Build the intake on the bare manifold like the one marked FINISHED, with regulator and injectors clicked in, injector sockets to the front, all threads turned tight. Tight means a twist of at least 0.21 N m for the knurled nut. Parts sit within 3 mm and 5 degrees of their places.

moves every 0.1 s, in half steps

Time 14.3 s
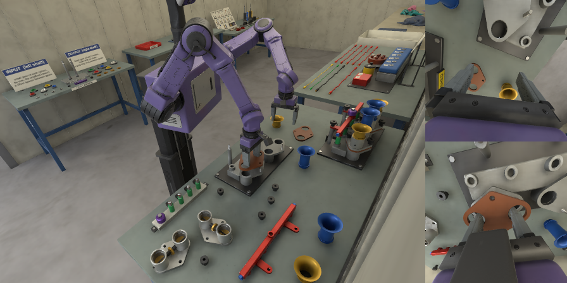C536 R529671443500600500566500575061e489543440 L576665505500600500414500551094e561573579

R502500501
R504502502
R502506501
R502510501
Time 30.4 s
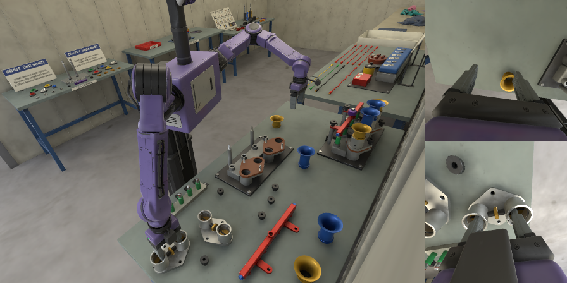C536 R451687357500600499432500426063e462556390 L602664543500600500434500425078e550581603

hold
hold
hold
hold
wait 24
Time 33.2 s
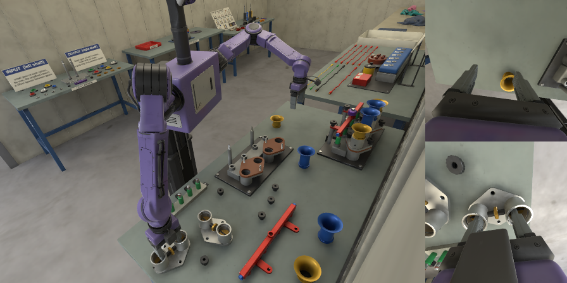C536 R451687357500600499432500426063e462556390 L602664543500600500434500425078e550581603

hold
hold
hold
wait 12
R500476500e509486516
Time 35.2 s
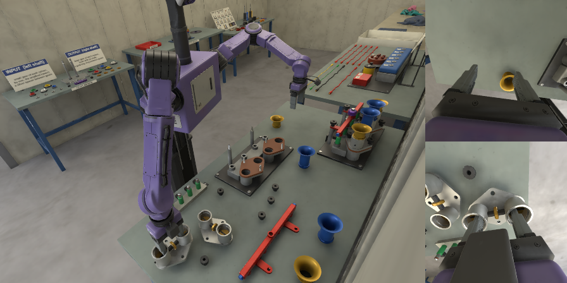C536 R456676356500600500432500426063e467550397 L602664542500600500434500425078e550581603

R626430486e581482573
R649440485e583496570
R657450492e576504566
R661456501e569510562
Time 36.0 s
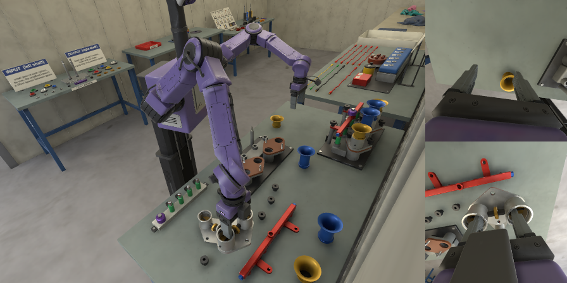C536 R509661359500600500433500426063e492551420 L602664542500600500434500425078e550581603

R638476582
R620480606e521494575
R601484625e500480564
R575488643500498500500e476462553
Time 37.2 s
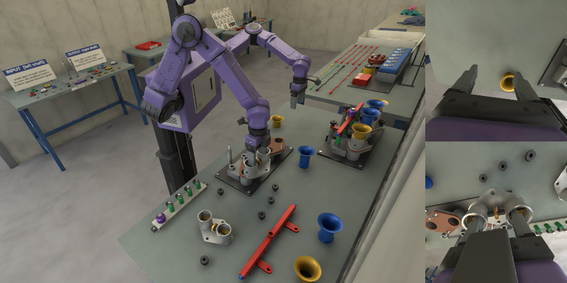C536 R533659429500600499434499425063e483538445 L602664542500600500434500425078e550581603

R471514607e486490504
R483510566e494496499
hold
hold
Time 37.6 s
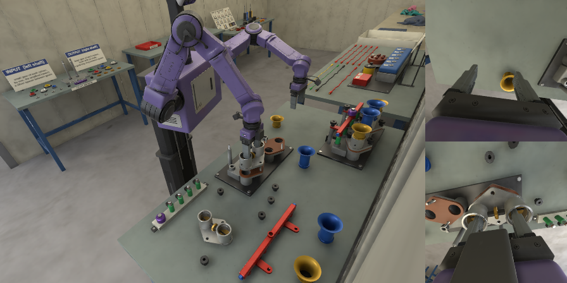C536 R529662444500600499434500425063e481537446 L602664543500600500434500425078e550581603

hold
hold
hold
hold
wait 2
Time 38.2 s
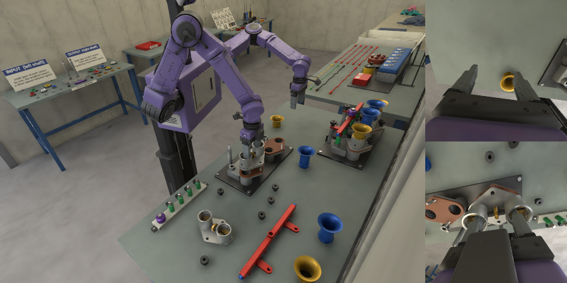C536 R529662443500600500434500425063e481537445 L602664542500600500434500425078e550581603

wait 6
R497498501
R499502502
R499506502
R499508502
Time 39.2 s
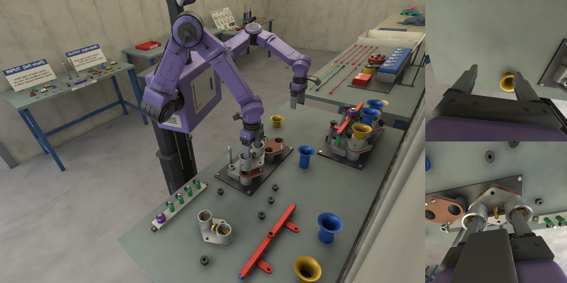C536 R529663444500600500434500425063e482538445 L602664542500600500434500425078e550581603

R500510500
R500510500
R500510500
R499510502
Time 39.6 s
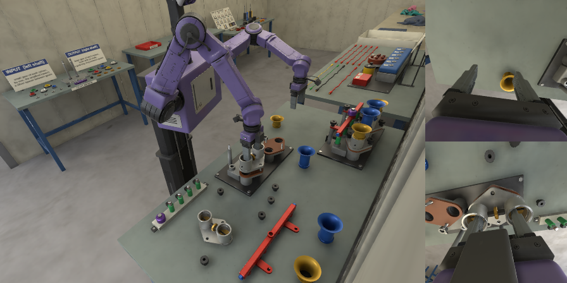C536 R529665444500600500434500425063e484539445 L602664542500600500434500425078e550581603

R497510501
R500510500
R500510500
R500510500
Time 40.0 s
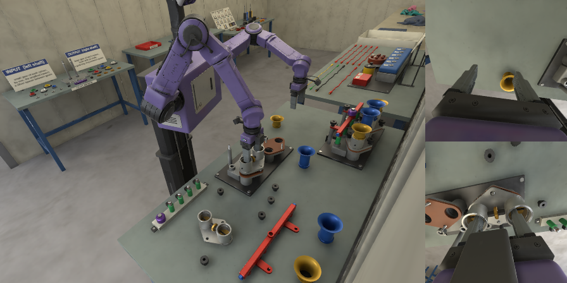C536 R529667444500600500434500425063e486540445 L602664542500600500434500425078e550581603

R497512501
R498512499
R498510499
R500506500
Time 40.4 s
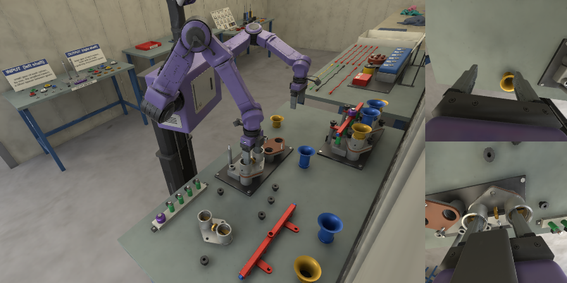C536 R529670444500600500434500425063e488542445 L602664542500600500434500425078e550581603

hold
hold
hold
hold
hold
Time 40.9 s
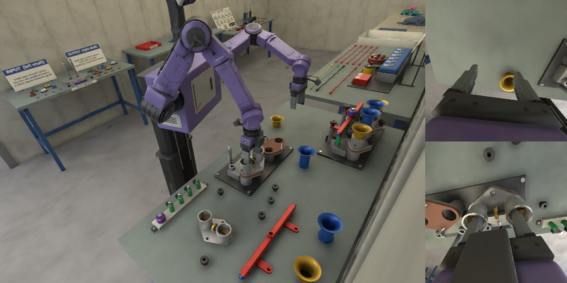C536 R529670444500600500434500425063e488542445 L602664543500600500434500425078e550581603

hold
hold
hold
hold
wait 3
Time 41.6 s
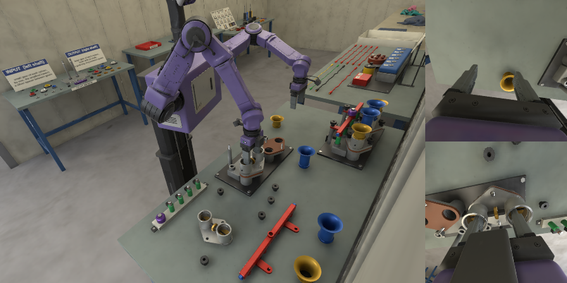C536 R529670444500600500434500425063e488542445 L602664543500600500434500425078e550581603

hold
hold
R500500500500500500515
hold
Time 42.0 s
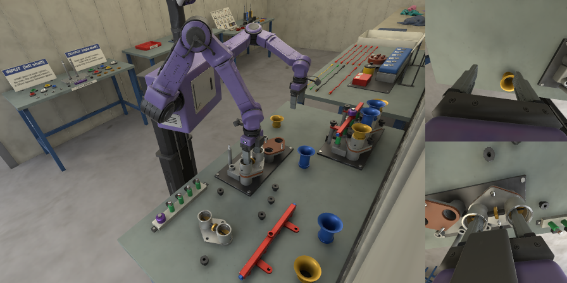C536 R529670444500600500434500425076e488542445 L602664543500600500434500425078e550581603

hold
hold
R498496499
R498472499
R498448495501498498500
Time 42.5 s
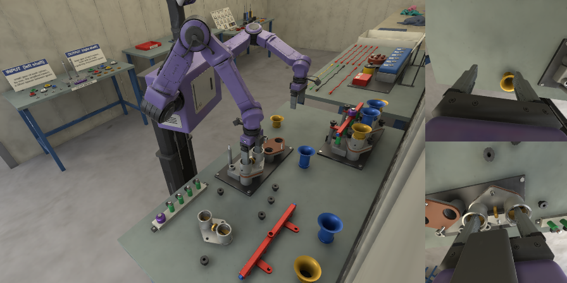C536 R529669444500600500434500425078e487541445 L602664542500600500434500425078e550581603

R500438475501488498500
R497448446500472500500
R492466402499450502500
R484482366499430502500
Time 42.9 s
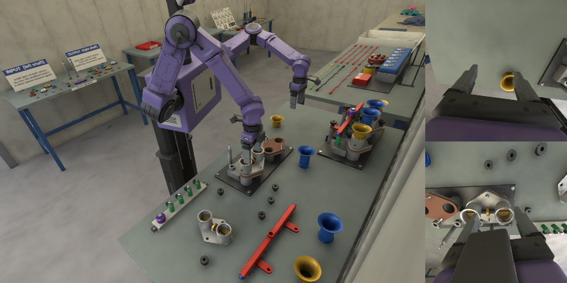C536 R528659433500600500450500413078e479536439 L602664543500600500434500425078e550581603

R469496344500416500500
R453508340500410500503 L499500497
R434518346498406499500
R418524353497406501500
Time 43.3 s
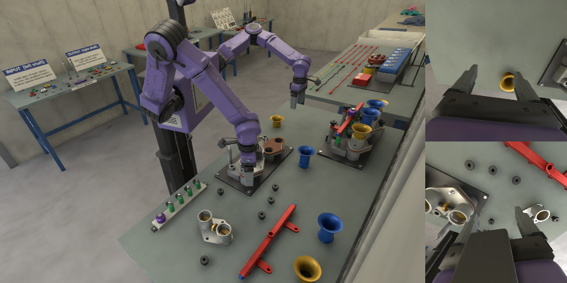C536 R520660406501600501502501400081e470538416 L602664542500600500434500425078e550581603

R404530366497406501500
R391538377497408501500e394540402
R381548392497412501500e387546414
R378554406498418499500e390548429
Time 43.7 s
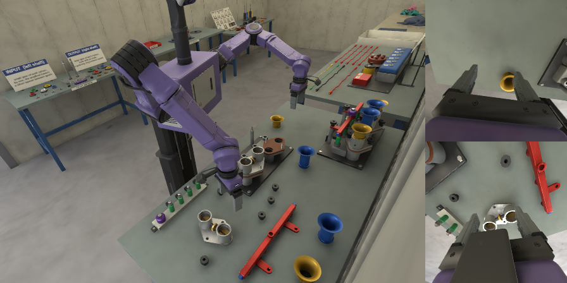C536 R501667385501600501554500416081e452545397 L602664542500600500434500425078e550581603

R394560431497434501500e420544450
R420560454497452501500e461532467
R456542476497472501500e492518485
R481520490
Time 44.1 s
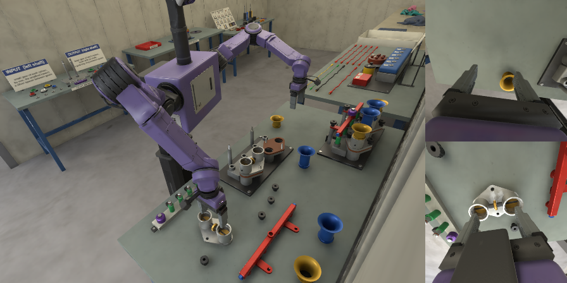C536 R488676377501600500575500434081e441552390 L602664542500600500434500425078e550581603

hold
hold
hold
R500518500500502500500
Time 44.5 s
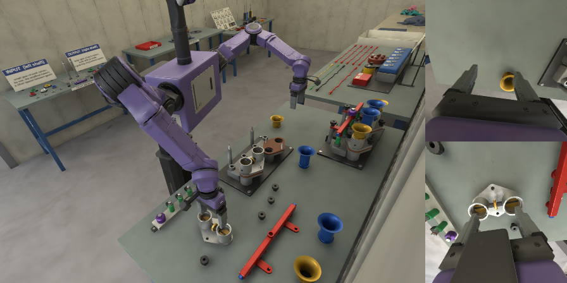C536 R487676377501600500575499434081e442552390 L602664542500600500434500425078e550581603

R499538502499502502500
R499556502
R499556502
R500542500
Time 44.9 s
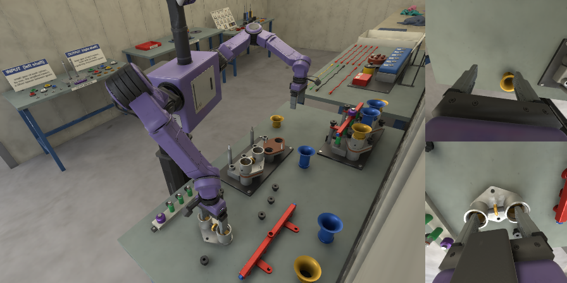C536 R487685377500600500575500434081e448556387 L602664542500600500434500425078e550581603

R500524500
hold
hold
hold
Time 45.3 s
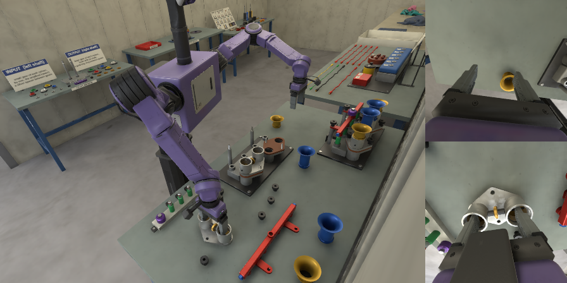C536 R487687377500600500575500434081e451557386 L602664542500600500434500425078e550581603

R500500500500500500460
R500500500500500500460
R500500500500500500460
R500500500500500500460
R500500500500500500460
R500500500500500500460
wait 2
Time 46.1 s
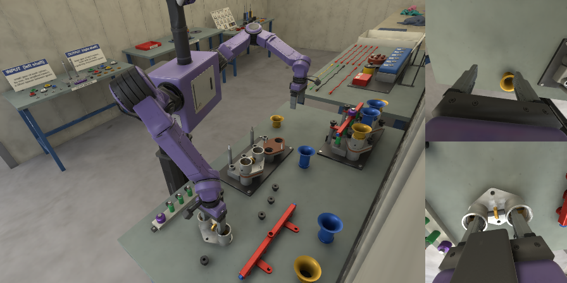C536 R487687377500600500575500434063e451557386 L602664542500600500434500425078e550581603

hold
hold
hold
hold
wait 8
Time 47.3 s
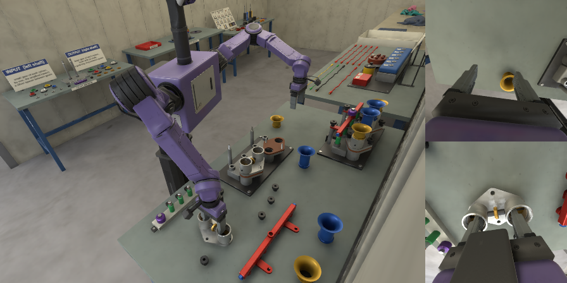C536 R487687377500600500575500434063e451557386 L602664542500600500434500425078e550581603

hold
hold
hold
hold
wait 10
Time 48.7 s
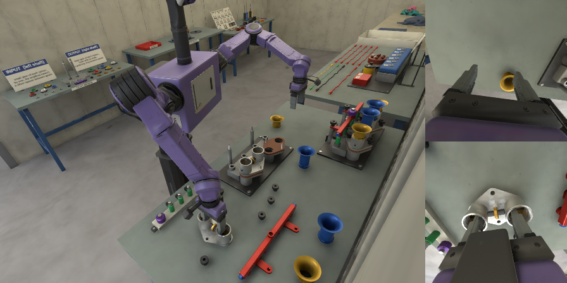C536 R487687377500600500575500434063e451557386 L602664542500600500434500425078e550581603

hold
hold
hold
hold
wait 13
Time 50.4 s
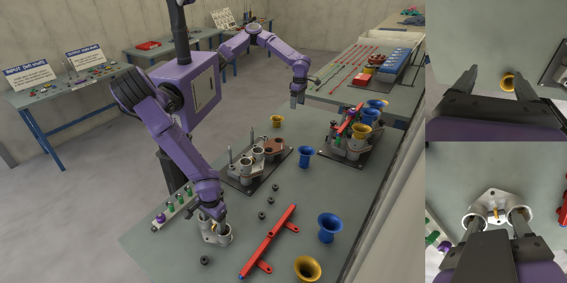C536 R487687377500600500575500434063e451557386 L602664542500600500434500425078e550581603

hold
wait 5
Re481508492
Re459520483
Re438532476
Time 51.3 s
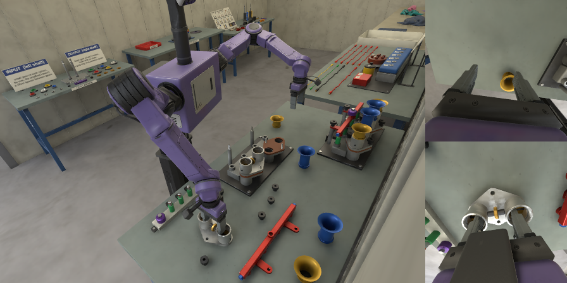C536 R487687377500600500575500434063e448559385 L602664542500600500434500425078e550581603

Re430540474
Re427548476
R500496500e431546481
R502486501e451524494
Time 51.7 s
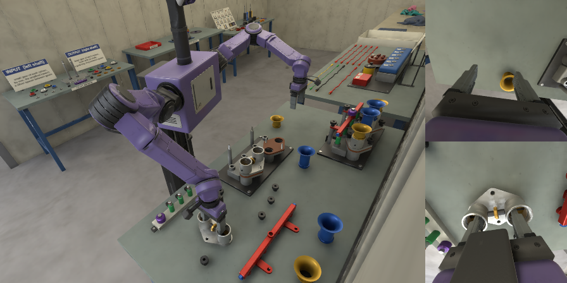C536 R487687377500600500575500434063e436566381 L602664542500600500434500425078e550581603

R510470503500504500500e475498505
R534446509500510500500
R564426516500520500500
R600418529500530500500
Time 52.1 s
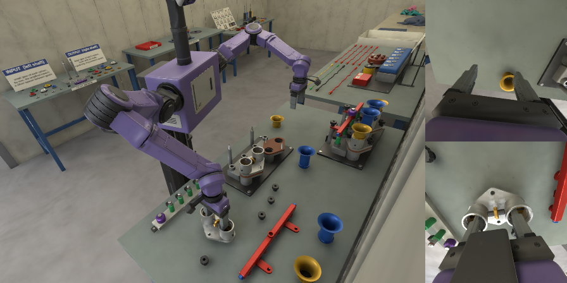C536 R492680378500600500571500430063e434564382 L602664542500600500434500425078e550581603

R626420541500538500500
R640426553501544498500
R643432564499548497500e612462536
R642438575499550497500
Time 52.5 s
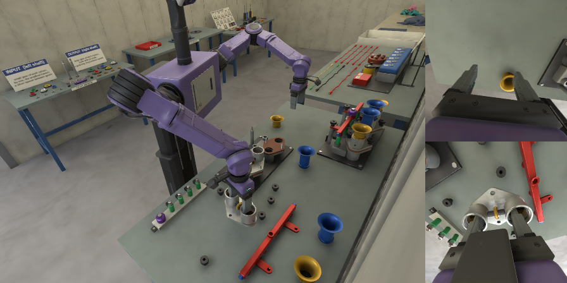C536 R514667386499600500551500414063e451557387 L602664542500600500434500425078e550581603

R637440588499552497500
R628444599501554498500
R621448609501558498500
R611452619501560498500e595474590
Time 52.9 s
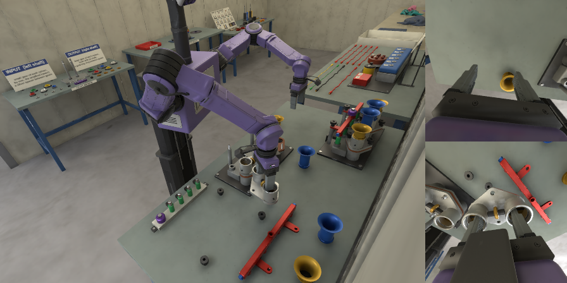C536 R535659400499600500525500403063e472551399 L602664542500600500434500425078e550581603

R600456630499560497500e585478596
R585462642499560497500
R571466650499558497500
R557474656501558498500
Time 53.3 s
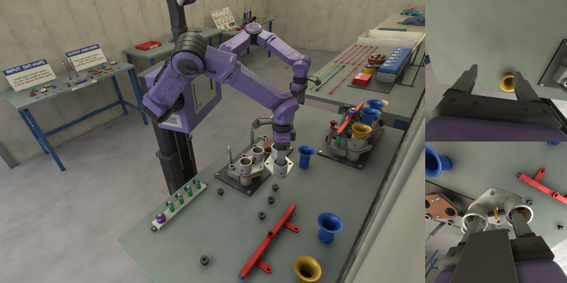C536 R553652426500600500485500401063e486547416 L602664542500600500434500425078e550581603

R543480660501556498500
R530490662501556498500
R519502663501554498500e529504614
R506520660500550500500e531518590
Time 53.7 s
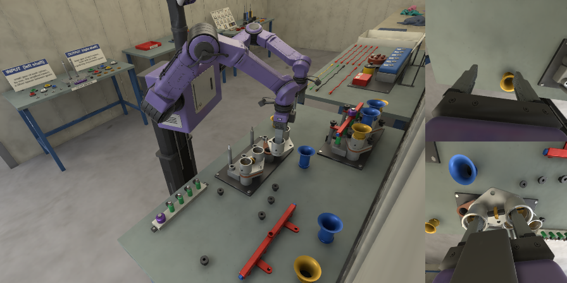C536 R560650454500600500453500412063e493547437 L602664542500600500434500425078e550581603

R499536645500544500500e534530559
R495554609501532498500e538540530
R498558567501522498500e536540508
R499540531e524528497
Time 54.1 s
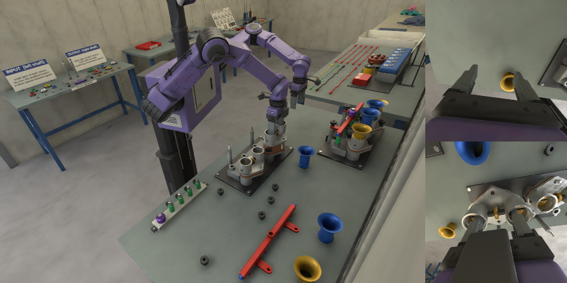C536 R559657475500600500436500423063e500553445 L602664543500600500434500425078e550581603

hold
R500500500
R499496497
hold
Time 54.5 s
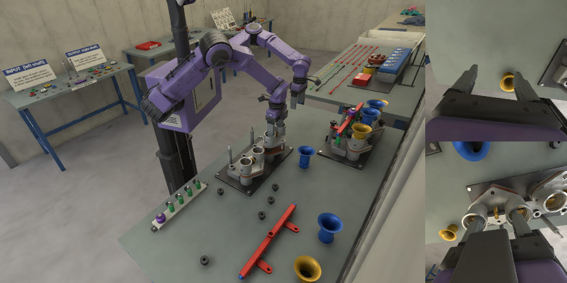C536 R559661477500600501434500425063e501555445 L602664542500600500434500425078e550581603

hold
hold
hold
hold
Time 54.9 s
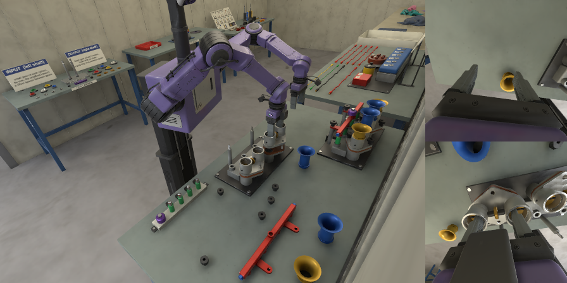C536 R559661477500600500434500425063e501555445 L602664542500600500434500425078e550581603

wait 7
R496500503
R496506503e504504493
R496510503e505508491
R497510501e506510489
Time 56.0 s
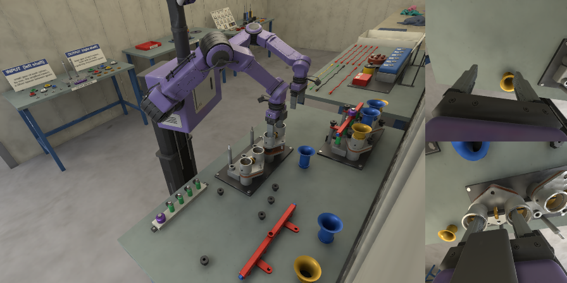C536 R559663477500600500434500425063e502555444 L602664542500600500434500425078e550581603

R497510501e506508494
R499510502e506508494
R499510502e507508495
R500510500e506508494
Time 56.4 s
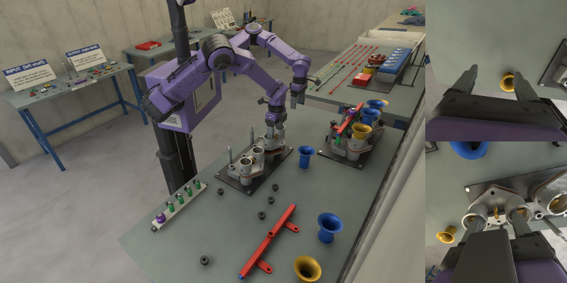C536 R559665477500600500434500425063e503557443 L602664542500600500434500425078e550581603

R500510500e506508494
R498510499e506508494
R498510499e506508494
R498510499e506508494
